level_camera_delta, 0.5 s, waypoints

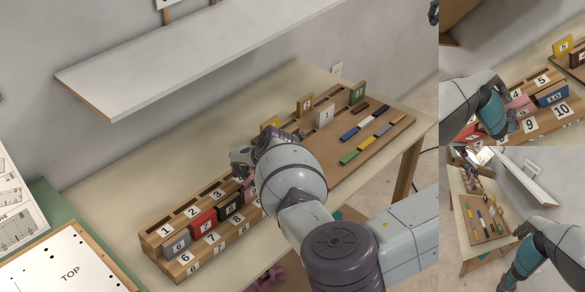R 740 743 1473, 0 100 0, -99 0 13, 119, tips 21 -14 152, 30 130 154, 6 130 155. L 19 956 968, -1 100 2, 72 2 -69, 6, tips 25 -38 133, 27 -74 135, 9 -56 78. Base. Camera 1824, -4 64 77, 100 7 0

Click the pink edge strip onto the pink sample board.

R500500500t500500500i500500500 L500510501501501500494t501495498i501506498m500500500
